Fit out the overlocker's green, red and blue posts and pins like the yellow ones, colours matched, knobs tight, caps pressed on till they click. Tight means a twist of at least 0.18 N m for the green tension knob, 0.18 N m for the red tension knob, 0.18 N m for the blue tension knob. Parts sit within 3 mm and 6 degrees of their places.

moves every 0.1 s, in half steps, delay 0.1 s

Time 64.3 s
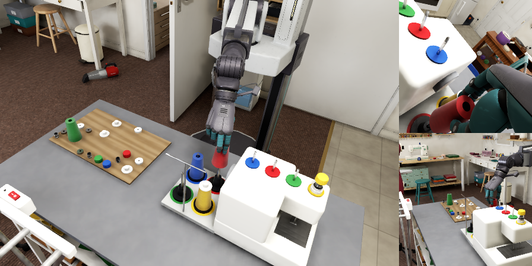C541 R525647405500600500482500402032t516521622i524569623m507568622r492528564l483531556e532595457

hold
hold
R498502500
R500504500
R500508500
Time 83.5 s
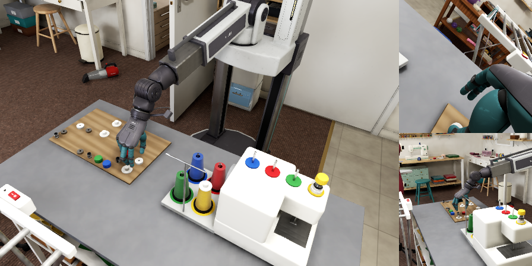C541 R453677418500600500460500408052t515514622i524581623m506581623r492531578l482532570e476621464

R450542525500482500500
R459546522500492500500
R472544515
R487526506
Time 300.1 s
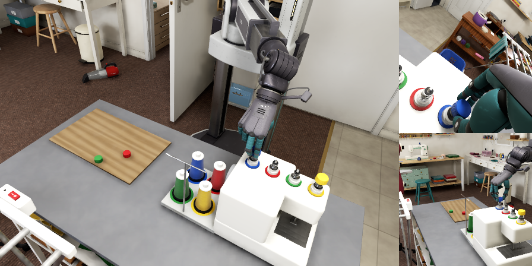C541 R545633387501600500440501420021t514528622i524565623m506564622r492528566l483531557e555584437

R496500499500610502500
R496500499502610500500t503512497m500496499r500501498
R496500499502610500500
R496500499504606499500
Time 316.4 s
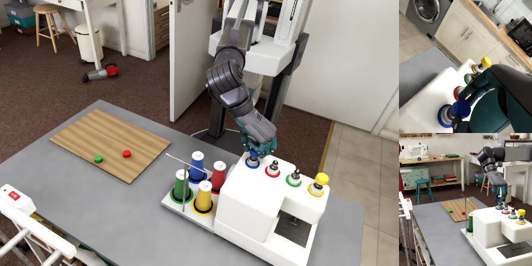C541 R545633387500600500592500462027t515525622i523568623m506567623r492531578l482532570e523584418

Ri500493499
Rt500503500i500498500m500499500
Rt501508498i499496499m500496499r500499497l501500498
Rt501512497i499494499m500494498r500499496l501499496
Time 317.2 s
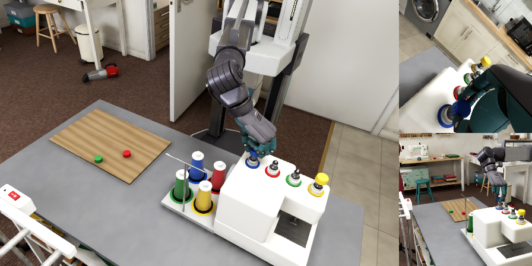C541 R545633387500600500589500455022t515528621i524566623m506565622r492530574l483531565e524584422

R498500500500590500500t501507498r500499496l501499496
R498500500500604500500t501508498i499494499r500499496l500500497
R496498501498608500500t502509497m500496498r500499496
R498498500498608500500t502510497i499493498r500499496l500500498
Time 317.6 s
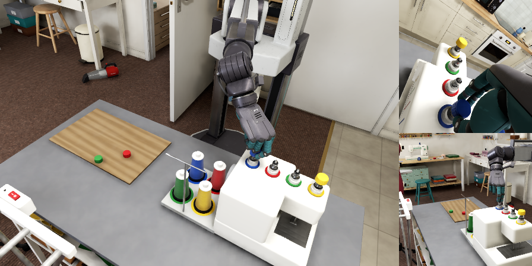C541 R545633387500600501551501414022t514528622i523566623m506565622r492529570l484530560e532584433

R498500500498608500500r500500496l500500498
R498498500498610500500m500496499
R498498498500608500500r500500497l500501499
R498498498500608500500
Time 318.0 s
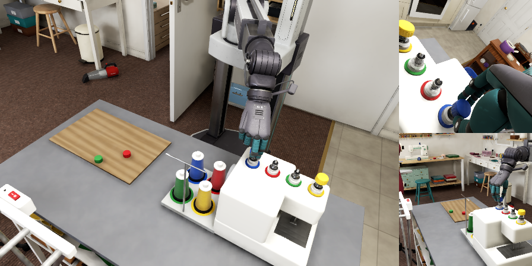C541 R545633387501600500466501406022t514528621i524565623m506565622r492528566l483530557e553584438

R498498498500610502500
R498500498500610502500t503510497i499494499r500501498
R498500498502610500500
R496500499502608500500
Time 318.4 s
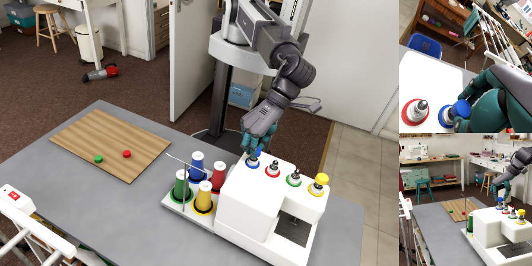C541 R545633387501600499409501459022t514528621i523565623m506564622r492528564l483531557e567584425

R496500499502608500500
R496500499502600500500
R498500498504584499500t504512497i500496499
R496498499504558499500
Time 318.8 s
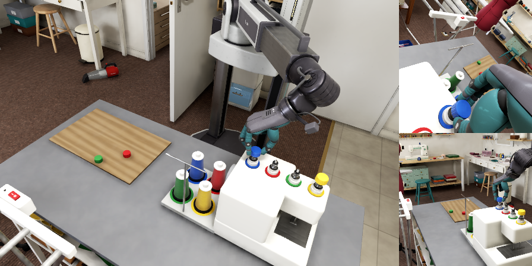C541 R545633387501600498403501523022t513527621i523564623m506564622r492529564l483531557e570584410

R496498499504528499500
hold
Rt506512497
hold
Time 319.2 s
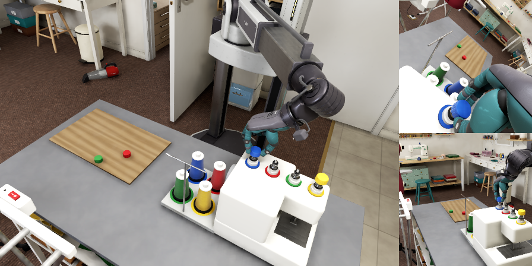C541 R545633387500600499412500548022t513527621i524564623m506564622r492529564l483531557e569584402

R496500499t503506499i499498500m500498500
R496500499500498500500t499500500i500499500m500501500r500500501
R496500499500484500500t499500500i500501500r500500501
R496500499500460500500t500499500m500501500r500500499
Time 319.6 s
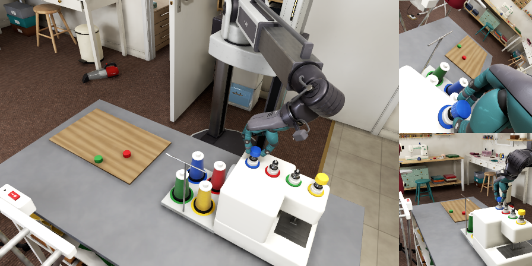C541 R545633387500600499411500546024t512526622i524564623m506565622r493529565l483531557e569584404

R498500498500432500500i500502500m500501500r500500499
R498500500500410500500t500499500i500502500m500502500
R498500500500396500500t500496499i500504500m500505500
R500498500500390502500m500504500
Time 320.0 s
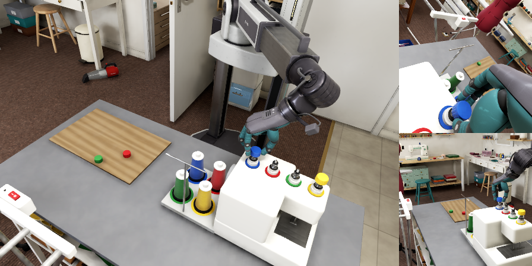C541 R545633387501600500400501495028t513524622i524567623m506567622r493529565l483531557e568584419

R500498500498390500500
R498500500498392500500t501500500i500502500m500502500r499500503l499501504
R498500500498392500500t502501501i500502500m500502500l500500508
R498500500498392500500i500502500r499501509l500499508
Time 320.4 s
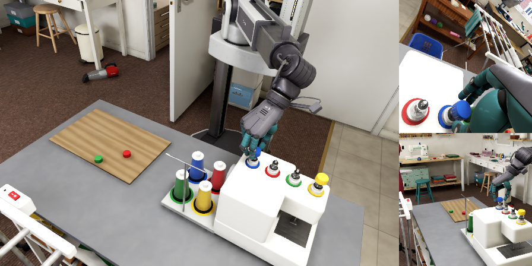C541 R545633387500600501427501432034t513521621i524570623m506570622r492529565l483531558e561584433

R498498500498392498500i500502500l500500508
R496498501498392498500r500501505l500501505
R496498499498390498500m500501500r500501503l500502504
R496500499498392498500r500501503l500501502
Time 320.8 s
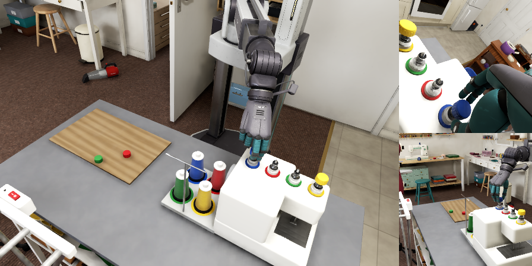C541 R545633387499600501506501400035t515522622i524572623m506572622r492530575l482531567e540584438

R498500498500392498500l500501502
R498500500500390498500l500500502
R498498500500400498500
R498498500502416498500
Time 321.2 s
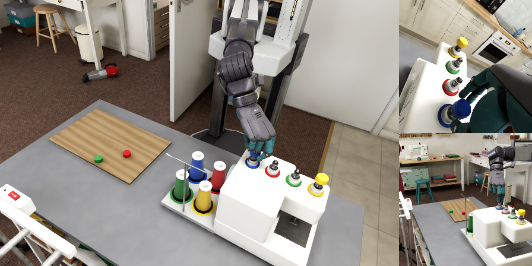C541 R545633387499600500568500427036t515522622i524572623m507573622r492531578l482532569e529584429

R498500500502442498500
R498500498502472498500
hold
hold
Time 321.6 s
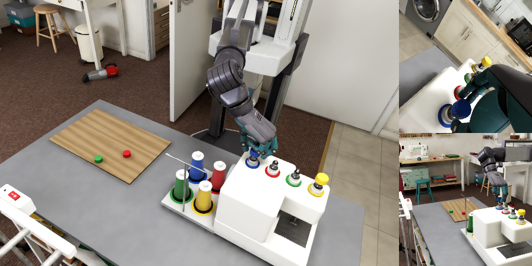C541 R545633387500600499592500462036t515522622i524572623m507573622r492531578l482532570e523584418

hold
Rt500504500i500498500m500497500
Rt500506500i500496500m500496500
Rm500496500
Rt500505500i500496500m500496500
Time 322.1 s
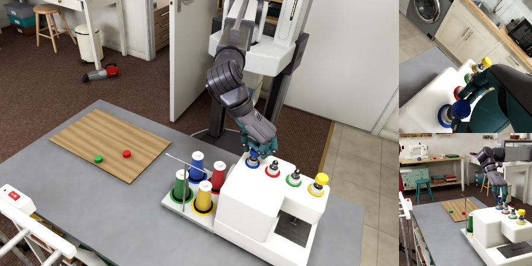C541 R545633387500600500592500462029t515526622i524570623m506570622r492531578l482532570e523584418

Rt501500500i500496500m500496500
Ri500496500m500496500
Rm500496500
Rt500502499i499500500m500501500
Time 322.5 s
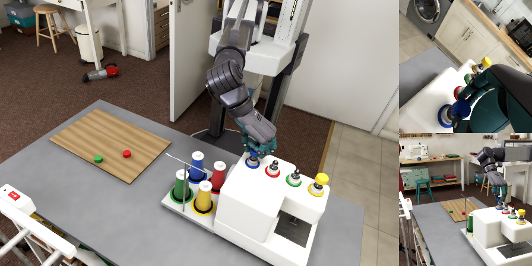C541 R546633387500600500592500462025t515526622i524566623m507565623r492531578l482532570e523584418

Rt501513496i499495499m500496498r500500498l501500499
Rt502522493i498490498m499492497r500499496l502499496
Rt503527489i498486496m499487495
Ri498486496r500499496l502499496
R498498500500514500500t504527489i498485496m500487495r500499496l501499496
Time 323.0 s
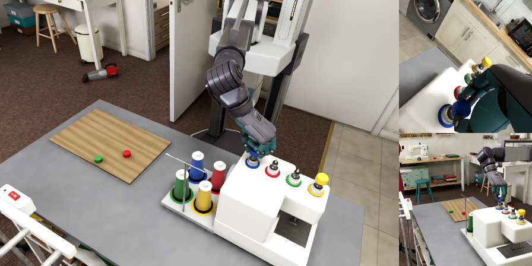C541 R545633387500600500592500462020t514529621i524565623m506564622r492530574l483531566e523584418

R498498500500540500500i498485496r500499496l501499496
R498498500500568500500i498484496r500499496l501500496
R498498500500590500500t505529488m499486494r500499496l501500497
R498498500500602500500r500499496l501500497
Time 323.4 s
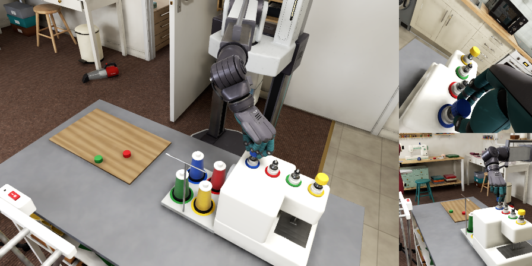C541 R545633387500600501574500432020t513529622i524565623m507564622r492529570l484530561e526584425

R498498500498608500500r500499496l500500498
R498498500498608500500
R498498498498608500500t508529488r500500497l500501499
R498500498500610500500
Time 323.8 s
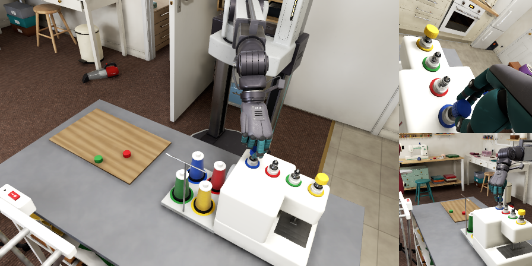C541 R545633387501600501495501400019t510530622i525564623m507564622r492528567l483530558e544584439

R496500499500610500500t511529487i497486496r500500497l500501499
R496498499500610500500
R496498499500610502500
R496500499500610502500t515529487m498485493r499501498
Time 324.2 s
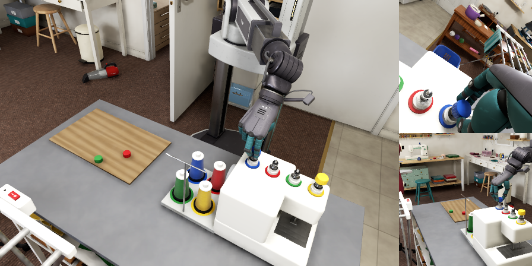C541 R545633387501600500426501433019t507530621i525563623m507565623r492528565l483531557e561584433

R496500501502610502500
R496500499502612500500t520529487m499486494
R496500499504612499500t521529487i495485495m500488495
R497498496502602500500t513527489i496487496
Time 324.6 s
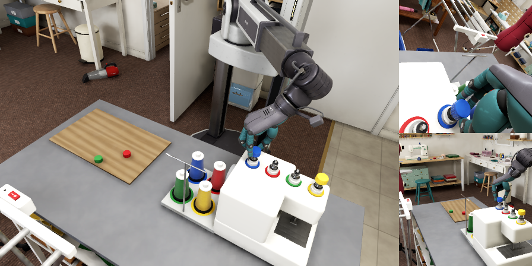C541 R545633388501600499400501506015t505532620i524563623m505560621r492529564l483531556e570584415

R499498492504584499500
R497498494504558499500
R497498496
R497498494502508498500t518522491i498486496
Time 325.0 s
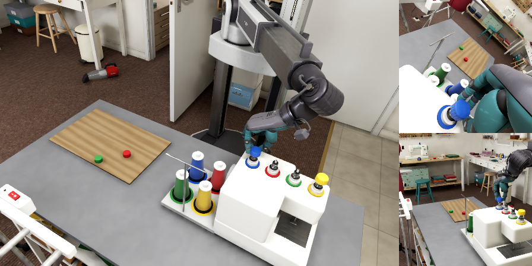C541 R545633388499600499412500547010t501536619i524563623m505559621r492529564l483531556e569584403

hold
hold
Rt510511497i498492498m500496498r500500499
R497498492500498500500t499500500i499500500m500501500r500500501
Rt500499500i499501500r499500500
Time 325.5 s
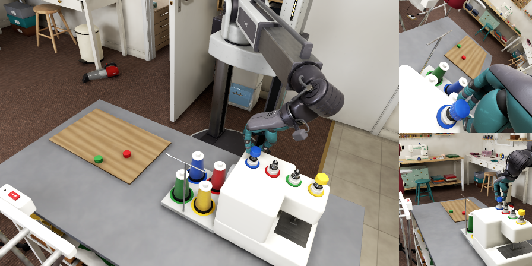C541 R545633388500600500412500547010t501536619i524563623m505559621r492529564l483531556e569584403

R497498494502494498500r500500499
R497498494502474498500t502499500i500501500m500500499r500500499
R495498497500450498500t502499500m500500499
R497498496500426500500t503495500i500504500m500504500r500500501l500500501
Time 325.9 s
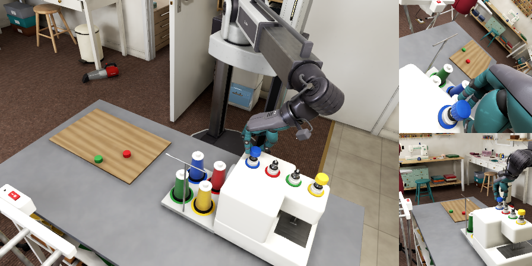C541 R545633387500600500405500531016t499533619i524566623m504563621r492528565l483531557e570584407

R497500496500410500500t510489502i500509500m501511501r500501506l499501504
R498500498500404500500t512489502i500508500m501512501l500500505
R498498500500406500500t515491502i500504500m502508501l500500509
R498498502498418500500t507498501i500499500m501501501r499502508l500501507
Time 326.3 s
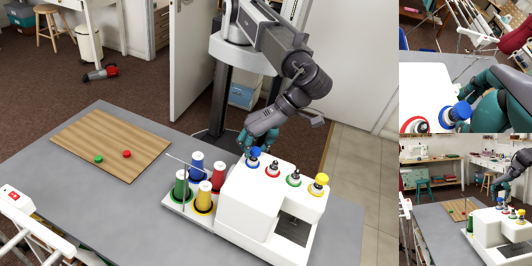C541 R545633387500600501406501466038t512521621i524574623m506574622r492529570l482531562e567584424

R498500500498436500500t503501501r500501503l500500504
R498500500498462500500i500499500r500501503l500501502
Rr500501503l500501502
hold
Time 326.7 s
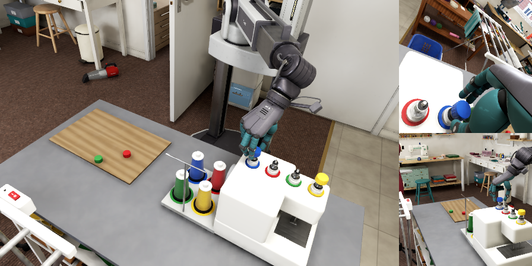C541 R545633387500600500421500439036t515522622i524572623m506573623r492531576l482532567e563584432

Rl500500504
Rt500502500i500498500m500499500
Rt500505500i500495500m500495500
Rt500505500i500495500
Rt500505500i500495500m500495500
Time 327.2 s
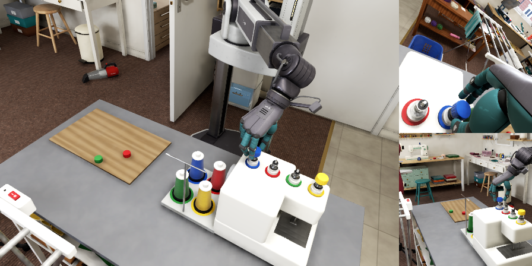C541 R545633387500600499421500439030t515525622i524569623m506570623r491531578l482532570e563584432

Rt500499500i500495500m500495500
Rt500499500i500495500m500495500
Ri500494499m500495500
Rt500507498i499497499m500498499
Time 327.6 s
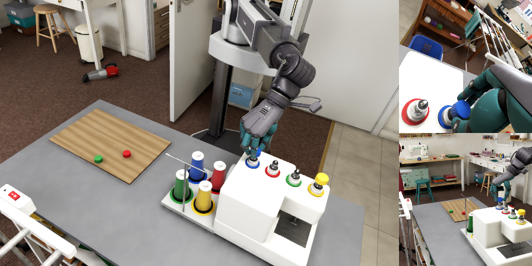C541 R545633387500600499421500439025t515525622i524564623m506565623r491531578l482532570e563584432

Rt501517495i499493498m500494497r500499496l501500497
Rt502526491i498488497m499489495l502499496
R498500500500504500500t503528489i498486496m499487494r500499496
R496500501500524500500t503528489i497485496m499486494r500499496l502499496
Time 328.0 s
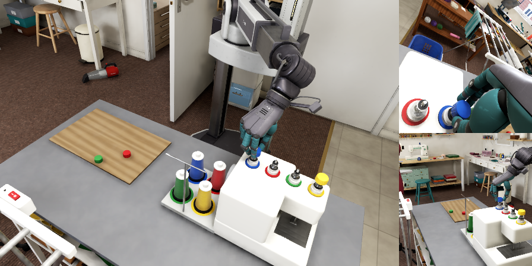C541 R545633387500600499420500439021t515527622i524563623m506564622r492531575l483531567e563584432

R496500501502548500500t503528489i497485496r500499496l501499496
R496500501502572498500t504529488i497485496m500485494r500499496l501499496
R496500503502590498500r500499496l501499496
R496500503502598500500t510529488m500484493r500499496l501500497
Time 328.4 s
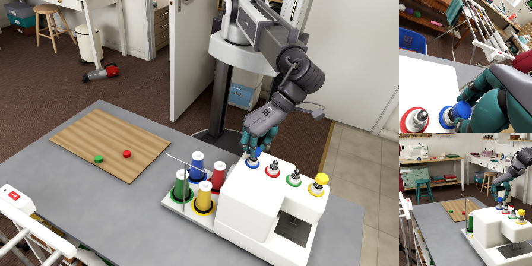C541 R545633386501600499406500466020t510528621i524561623m506565623r492530572l483530563e567584425

R497500505502598500500t513529488r500499496
R497500507502586500500t518528488m498483492r500499496l500501498
R498500502502566500500t520528488i497487496m498485493r500499496
R498498500502538500500
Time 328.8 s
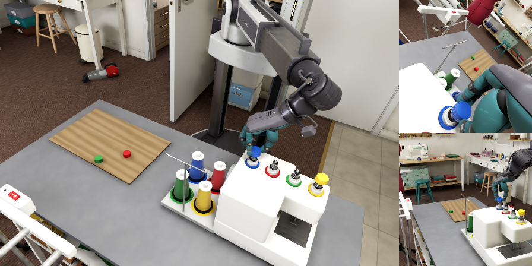C541 R545633387500600499407500537016t503530620i524560622m506563622r492528568l484530559e569584405

R498498498502516498500t523528488i496485495m500488494r500500497l500500499
Rt524527488i496483494
Ri497481494m500491496
Rt514520492i498485496m500494498
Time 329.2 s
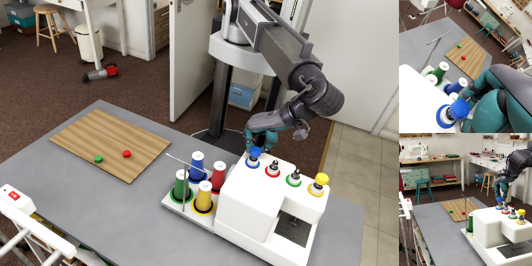C541 R545633388500600500412500547013t507532620i524563623m506558620r492528565l483531557e569584403

Rt505507499i498495499m500499500r500500499
Rt499500500i499500500m500501500r500500501
Rt500499500i499501500
Rt502499500m500501500
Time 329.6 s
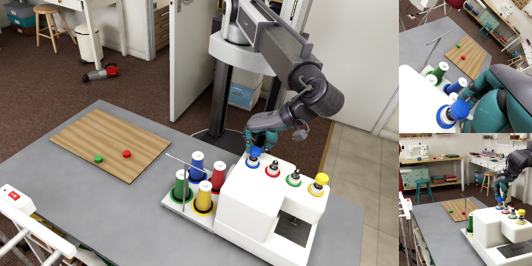C541 R545633388500600500412500548017t503531620i524564623m506560621r492528566l483531557e569584402

Ri500501500m500501500
Rt503498500i500503500m500502500
Rt506493500i500507499m500508500r500500503l500500503
R497496496t510489501i500509500m500514501r499501506l500501508
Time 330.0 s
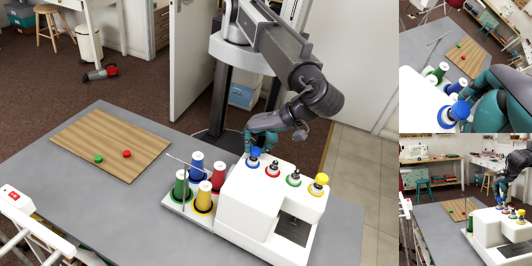C541 R545633387500600500412500548024t505527620i523568623m506564621r492528567l483530558e569584402

R498476498t512487501i500510500m501518501l500500506
R495458505500496500500t507492501m501510501l499501509
R481462530500484500500t502497501m500503501r500501503
R465478555500470500500t500501501r500501503
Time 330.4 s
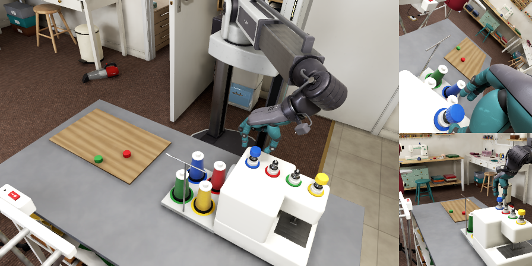C541 R544627389500600500410500543048t515515622i524577623m506579623r492529574l482531567e568578406

R447496565500464500500m500499500r500501503
R436512560500462500500r500501502l501501502
R428522552500462500500r500501502l500501502
R427528546498460500500
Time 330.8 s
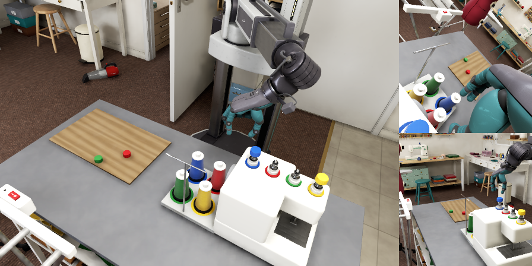C541 R531628402501600500402501517046t515517622i524578623m506578623r492531577l482532569e558580426

R426534540498460502500
R425536536500462502500
R424538532500462502500
R424540530498462500500l501500501
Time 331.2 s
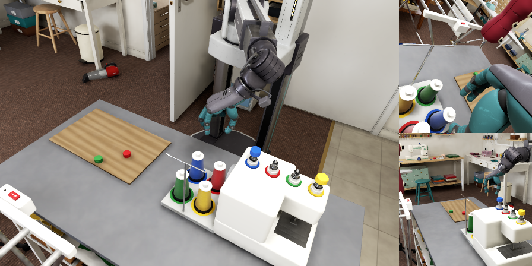C541 R516636410500600500401500489046t515517622i524578623m506578623r492531578l481532570e545586441

R424542528498462500500
R423542526500462500500
R425542526500462500500
R423544526498462502500
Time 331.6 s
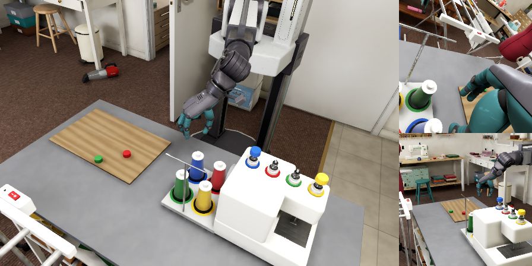C541 R501645416501600500408501461046t515517622i524578623m506578623r492531578l482532571e530594454

R423544524498462502500
R423544524498462500500
R423546524500462500500
R423546526500462500500
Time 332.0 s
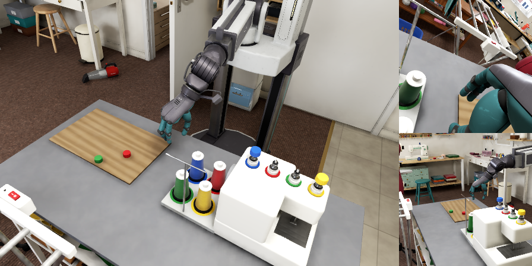C541 R487653420500600500420500439046t515517622i524578623m506578623r492531578l482532571e518600462

R425546526498460500500
R425546526498462500500
R425548526500462502500
R426548528500462502500
